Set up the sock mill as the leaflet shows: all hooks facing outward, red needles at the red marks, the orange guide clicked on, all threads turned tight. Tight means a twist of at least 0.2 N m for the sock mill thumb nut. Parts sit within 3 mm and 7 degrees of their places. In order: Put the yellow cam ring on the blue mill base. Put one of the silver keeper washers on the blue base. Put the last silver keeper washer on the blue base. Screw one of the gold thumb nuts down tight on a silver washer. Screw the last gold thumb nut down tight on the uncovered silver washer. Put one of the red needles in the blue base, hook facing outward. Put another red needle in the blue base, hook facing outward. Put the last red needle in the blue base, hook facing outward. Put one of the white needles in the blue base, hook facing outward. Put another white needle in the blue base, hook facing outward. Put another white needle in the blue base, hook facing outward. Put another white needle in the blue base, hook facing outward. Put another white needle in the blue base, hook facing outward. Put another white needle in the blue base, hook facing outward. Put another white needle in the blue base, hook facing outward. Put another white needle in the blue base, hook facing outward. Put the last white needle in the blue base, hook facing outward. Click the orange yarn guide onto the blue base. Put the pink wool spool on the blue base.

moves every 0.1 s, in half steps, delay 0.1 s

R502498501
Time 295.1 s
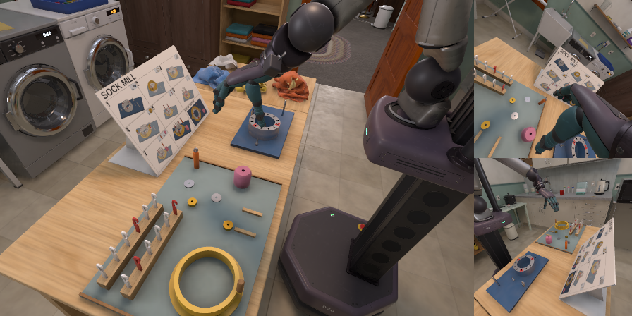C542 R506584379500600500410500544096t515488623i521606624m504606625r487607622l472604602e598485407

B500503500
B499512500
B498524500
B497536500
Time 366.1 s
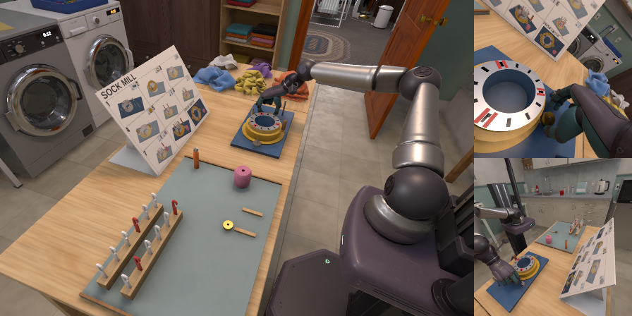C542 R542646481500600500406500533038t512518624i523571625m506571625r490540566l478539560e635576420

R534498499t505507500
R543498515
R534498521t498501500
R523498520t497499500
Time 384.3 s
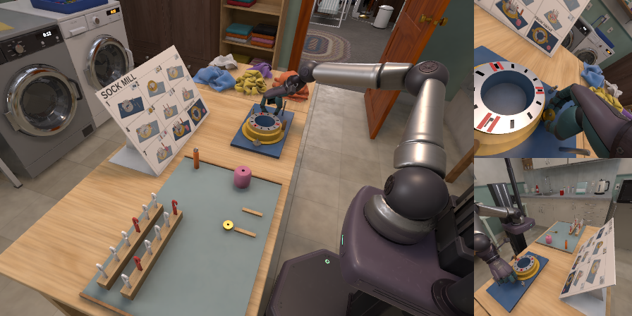C542 R544646481500600500412500548018t514528624i524562625m506559625r490543556l478542551e635569416

R501496498501526498500e479460485
R501496498500522500500
hold
R502498501
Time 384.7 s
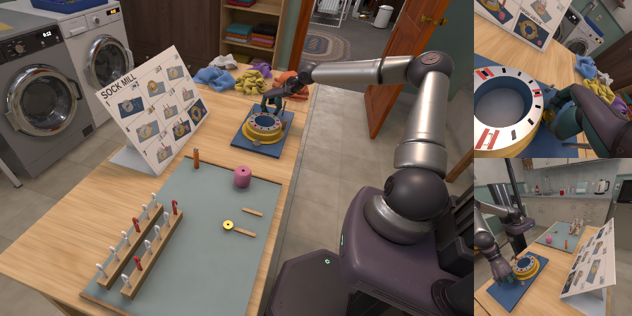C542 R545646481500600500419500559018t513528624i524562625m506559625r490543556l478542551e633564415

Rt508530488
hold
hold
R499498497500510500500
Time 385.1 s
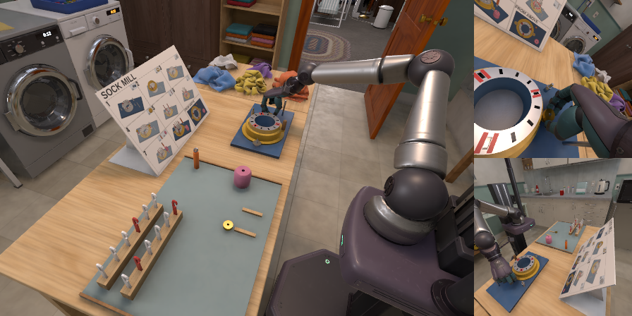C542 R545646481500600500421500561017t514528624i524562625m505558625r490543556l478542551e632563414

R499498497500522500500
R498498499501530498500
R498498499501530498500
R498498499500522500500
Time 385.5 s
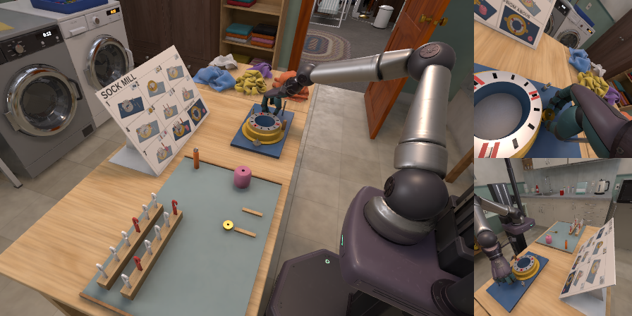C542 R545646481500600500430500572017t513528624i524562625m505558624r490543556l478542551e626556412

hold
hold
Rt509530488i497485494
hold
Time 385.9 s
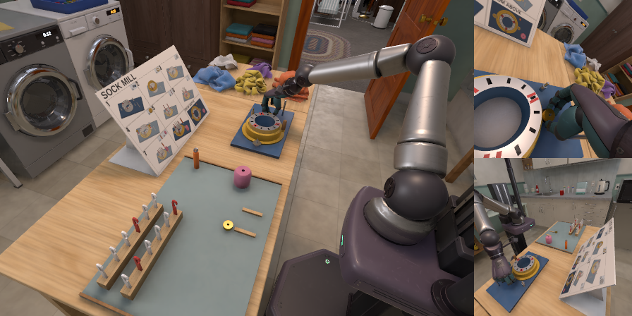C542 R545646481500600499434500575017t513528624i524562625m505557624r490543556l478542551e624554411

hold
R498498499500514500500
R498498499500524500500
R498498499503524499500
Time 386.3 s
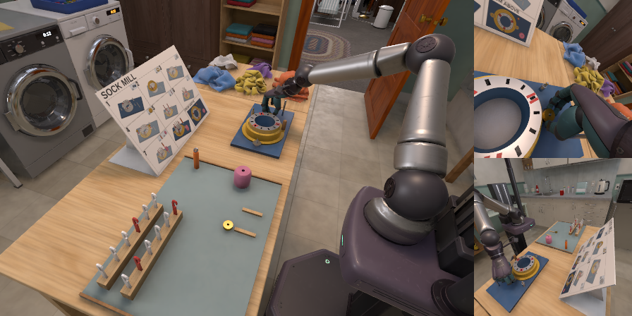C542 R545646481500600499439501579017t513528624i524562625m505557624r490543556l478542551e621551410

hold
Rt510531487m500488494
R498498499500502500500
hold
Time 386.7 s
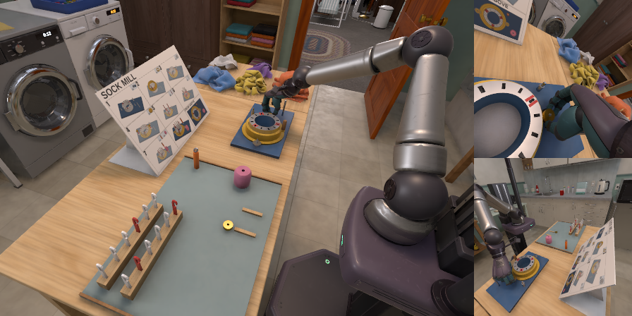C542 R545646482500600500444500583017t513528624i524561624m506557624r490543556l478542551e617549408

hold
R501498498
hold
hold
Rt510531488i496484494
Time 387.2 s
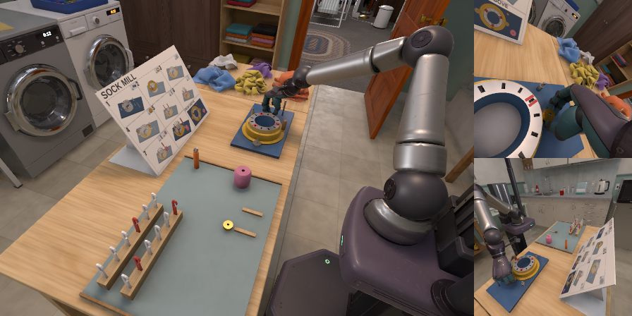C542 R545646481500600500444500583016t513528624i524562625m506557624r490543556l478542551e618549408

hold
hold
hold
hold
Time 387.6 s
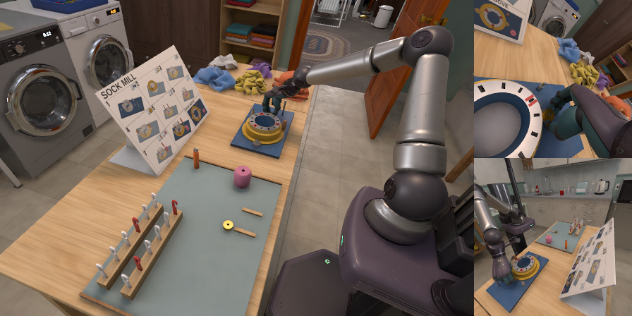C542 R545646482500600500443500582017t514528624i523562625m506557624r490543556l478542551e618549408

Rt507522493i499488496m500492496
Rt502507499i500496499m500498499
Rt500499500i500501500m500501500
Rt500497500i499504500m500503500
Rt501496499i499506500m500507500
Rt501494500i500509500m500513500r500499502l500500503
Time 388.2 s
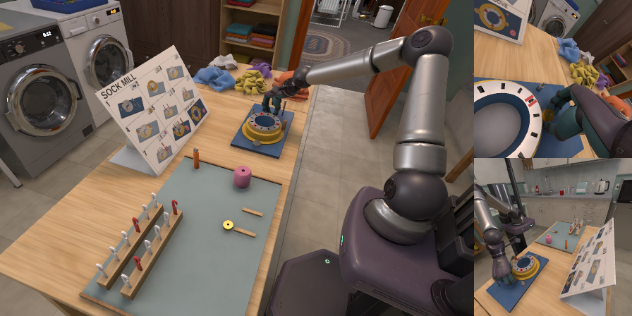C542 R545646482500600500444500583024t514524624i522566625m506561625r490543556l478542551e618549408

Rt501496500i501505500r500498506l500499504
Rt501499501m500506501r500498504l501498506
Rt501502500r500498506l500499503
Rm501500500r500499505
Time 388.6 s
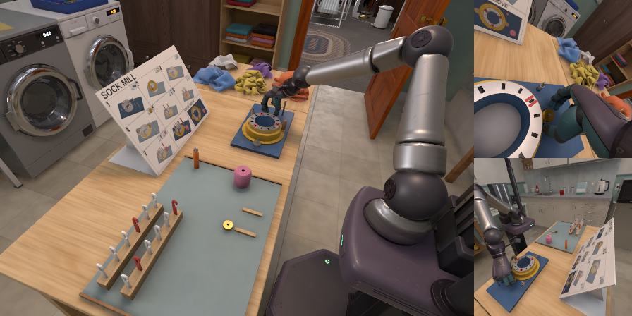C542 R545646482500600500444500583035t515521624i523571625m506571625r490541561l478540556e617549408

Rt500501500r500499505l500500502
Rr500500502
Rr500500501
hold
Rl501499501
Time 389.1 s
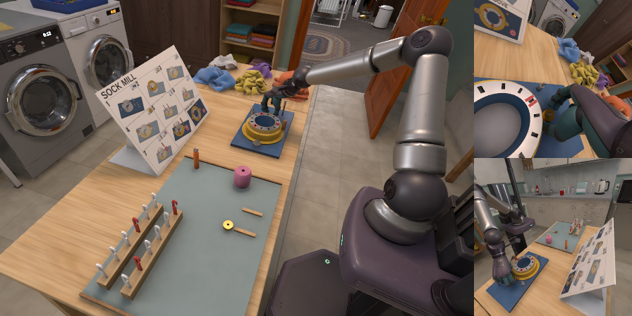C542 R545646482500600500444500583034t515522624i523571625m507571625r490540566l479539559e617548408

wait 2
R499498497500490500500
R498498496500476500500
R499498497500464500500
R498498499500458500500
R500496500500456500500
